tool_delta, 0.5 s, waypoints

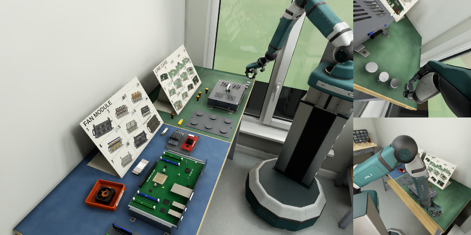R 530 797 1488, 15 97 17, -75 0 66, 9, tips 15 31 124, 16 66 125, 6 44 65. Base. Camera 832, 0 62 79, 100 0 0

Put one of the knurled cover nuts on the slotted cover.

R547483425497500488491t501510497i501490497m500501498 B500500500
